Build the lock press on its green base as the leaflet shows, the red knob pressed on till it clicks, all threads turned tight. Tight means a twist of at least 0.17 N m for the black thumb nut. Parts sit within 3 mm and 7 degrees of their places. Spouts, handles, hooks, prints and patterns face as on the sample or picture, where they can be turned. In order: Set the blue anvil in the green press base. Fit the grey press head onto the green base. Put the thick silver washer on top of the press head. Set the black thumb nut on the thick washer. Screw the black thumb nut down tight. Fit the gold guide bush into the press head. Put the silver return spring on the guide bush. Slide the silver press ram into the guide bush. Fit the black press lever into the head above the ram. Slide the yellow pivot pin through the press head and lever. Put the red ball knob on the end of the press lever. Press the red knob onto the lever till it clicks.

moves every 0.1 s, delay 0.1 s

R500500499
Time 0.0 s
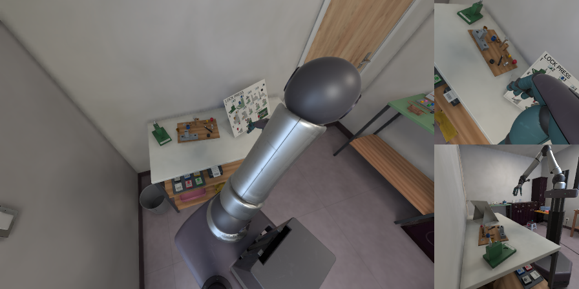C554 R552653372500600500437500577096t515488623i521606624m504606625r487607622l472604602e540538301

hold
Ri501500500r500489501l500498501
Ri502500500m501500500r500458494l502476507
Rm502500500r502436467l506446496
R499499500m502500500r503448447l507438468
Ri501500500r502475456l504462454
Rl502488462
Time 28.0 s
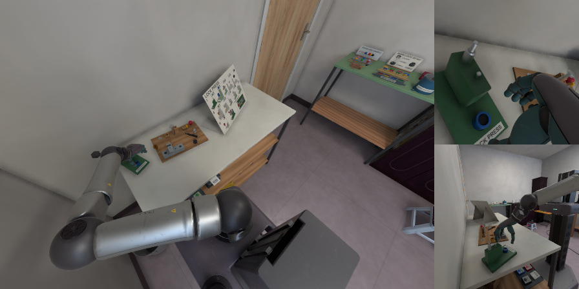C554 R395683366498600501497499600063t515509624i521588625m504587625r488588622l474583611e426598260

R550481524499483499500t500513499i500495500m500498500r500495500l499502498e519424547
R554482526499482499500t500502500i500497500m500497500r500497500l499504498e532414567
R554484525500482499500t501511499i500493499m500496499l499500498
R548486522500484499500t500496501i500499500m500498500
R540488517501487499500
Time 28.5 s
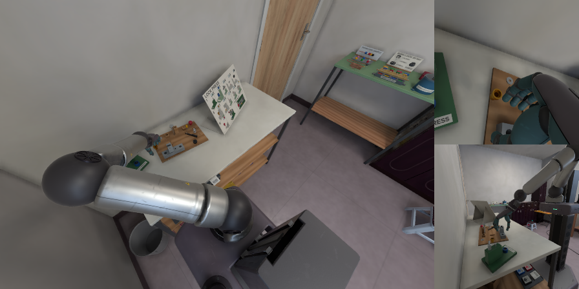C554 R417676376499600499473500596045t515519624i521578625m504580624r488582622l472584609e442563289

R533490514500488499500
R531492514500489500500t500497500i500501500
R533493516500488500500
R534494517500488500500
R529497514500490500500
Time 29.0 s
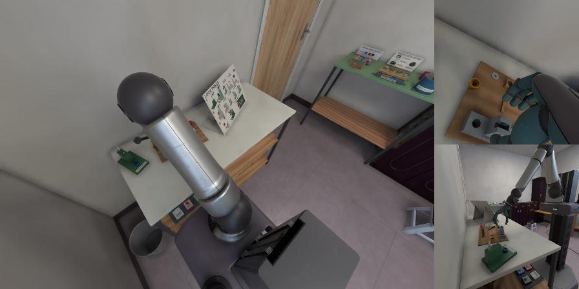C554 R431673382500600500456500590053t515513624i521581625m504581625r488581622l472583609e472548317

R521500510500493500500
R512502505500496501500
hold
hold
R501500499500500500500
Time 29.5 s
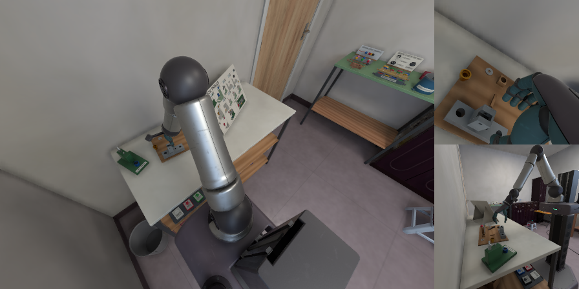C554 R436673385500600500450500587053t515513624i521581625m504581625r488581622l472583609e484548325

hold
hold
R502506500
R503512500
R503519500
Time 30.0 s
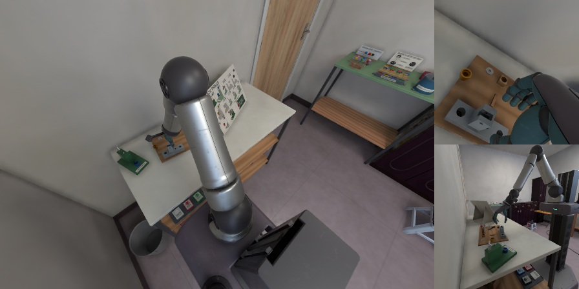C554 R436675385500600500450500587053t515513624i521581625m504581625r488581622l472583609e484549327

R502521500
R501522500
R500521500
R501522499
R501522499
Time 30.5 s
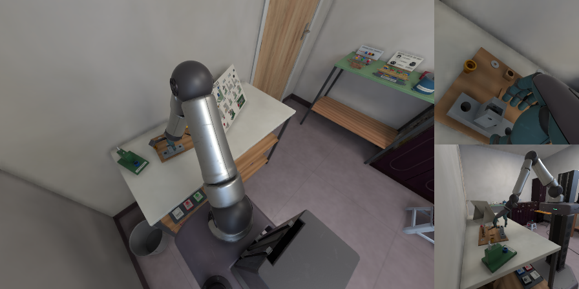C554 R437684385500600500450500587053t515513624i521581625m504581625r488581622l472583609e486555334

R501522499
R501521499
R501520499
R501517500
R500511499
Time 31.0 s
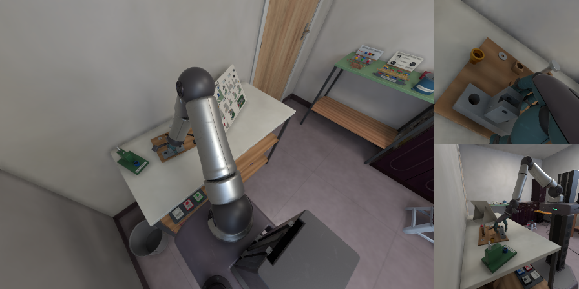C554 R437693385500600500450500587053t515513624i521581625m504581625r488581622l472583609e487562341

hold
R501501499
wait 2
Rt500505500i500495500m500495500r500495500l500493500
hold
Rt500505500i500495500m500495500r500495500l500494500
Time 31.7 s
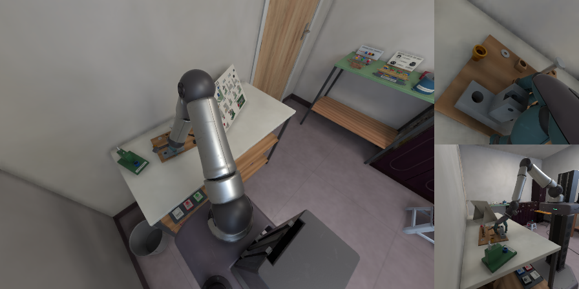C554 R437696385500600500450500587049t515515624i521579625m504579625r488579622l472580609e487565344

Rt500504500i500495500m500495500r500495500l500494500
Rt500504500i500495500m500496500r500495500l500494500
Rt500504500i500495500m500496500r500495500l500494500
Rt500504500i500495500m500496500r500495500l501495500
Rt500505500i500495500m500496500r500495500l501495500
